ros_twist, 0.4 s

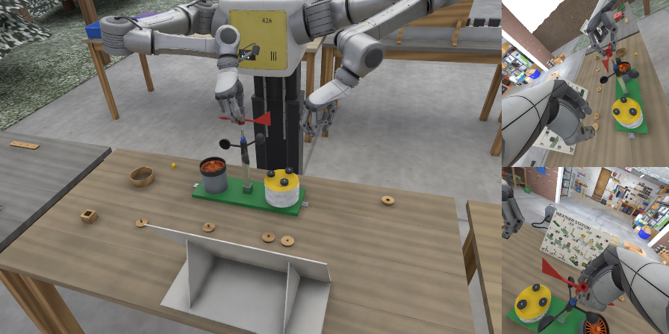R 497 58 319, 1 24 -97, 100 1 1, 14, tips 16 34 134, 26 64 135, 7 64 135, -11 47 60. L 525 303 322, 0 0 -100, -56 83 0, 24, tips 15 -31 134, 25 -70 136, 7 -71 135, -11 -44 71. Base. Camera 1404 446 847, -75 -30 -59, -33 94 -7

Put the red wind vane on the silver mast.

right_twist: {linear: {x: -0.003, y: 0.000, z: -0.014}, angular: {x: 0.00, y: 0.00, z: 0.00}}
right_gripper: {position: 0.000}
right_thumb: {thumb_x: 0.000, thumb_y: 0.000, thumb_z: 0.000}
right_index: {index_x: 0.000, index_y: 0.000, index_z: 0.000}
right_middle: {middle_x: 0.000, middle_y: 0.000, middle_z: 0.000}
right_ring: {ring_x: 0.000, ring_y: 0.000, ring_z: 0.000}
left_twist: {linear: {x: 0.000, y: 0.000, z: 0.000}, angular: {x: 0.00, y: 0.00, z: 0.00}}
left_gripper: {position: 0.023}
left_thumb: {thumb_x: 0.000, thumb_y: 0.000, thumb_z: 0.000}
left_index: {index_x: 0.000, index_y: 0.000, index_z: 0.000}
left_middle: {middle_x: 0.000, middle_y: 0.000, middle_z: 0.000}
left_ring: {ring_x: 0.000, ring_y: 0.000, ring_z: 0.000}
cmd_vel: {linear: {x: 0.000, y: 0.000}, angular: {z: 0.000}}
